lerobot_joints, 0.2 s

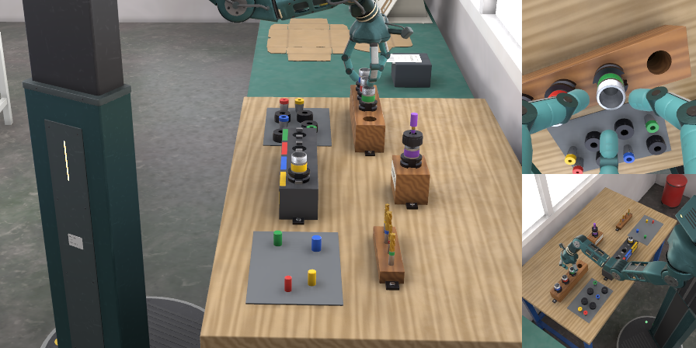R joints 62 43 62 26 -75 138, 393 -480 155, -1 0 -100, -94 33 1, 43, tips 0 -30 152, 26 15 153, -26 15 153. Torso joints 796. Base. Camera -1470 -1361 849, 76 49 -42, 54 -84 -1
{"j1.pos": 61.5, "j2.pos": 42.9, "j3.pos": 61.8, "j4.pos": 26.3, "j5.pos": -75.1, "j6.pos": 137.6, "grip.pos": 29, "thumb_x.pos": 0.0, "thumb_y.pos": -29.8, "thumb_z.pos": 152.3, "index_x.pos": 26.0, "index_y.pos": 15.0, "index_z.pos": 152.8, "middle_x.pos": -25.6, "middle_y.pos": 14.8, "middle_z.pos": 152.6, "t1.pos": 795.7, "forward.pos": 0.0, "left.pos": 0.0, "turn_left.pos": 0.0}

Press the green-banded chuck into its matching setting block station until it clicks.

{"j1.pos": 61.8, "j2.pos": 43.1, "j3.pos": 61.2, "j4.pos": 25.9, "j5.pos": -74.0, "j6.pos": 137.9, "grip.pos": 29, "thumb_x.pos": 0.0, "thumb_y.pos": -30.0, "thumb_z.pos": 152.4, "index_x.pos": 25.6, "index_y.pos": 14.4, "index_z.pos": 152.4, "middle_x.pos": -25.3, "middle_y.pos": 14.3, "middle_z.pos": 152.5, "t1.pos": 795.7, "forward.pos": 0.1, "left.pos": 0.0, "turn_left.pos": 0.0}
